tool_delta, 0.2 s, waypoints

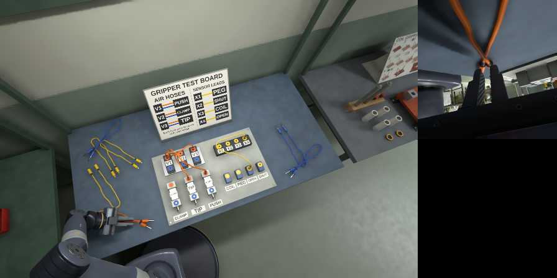R -329 1044 18, 74 67 0, 0 1 100, 12. Base. Camera 1086, 3 92 39, 100 -3 0

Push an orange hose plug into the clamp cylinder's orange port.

R505501511499501499500
